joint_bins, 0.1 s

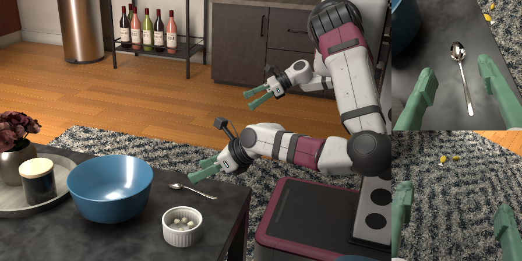R joints -26 28 98 -92 30 -71, 360 -262 486, 78 38 -50, 42 -91 -3, 100. L joints -32 51 127 -157 36 28, 327 312 526, 79 -4 -62, -5 -100 0, 53. Torso joints 427. Camera -12 1198 1119, 33 -83 -45, -93 -37 0

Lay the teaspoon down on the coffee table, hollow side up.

128 128 128 128 128 128 255 129 145 140 127 138 148 236 128
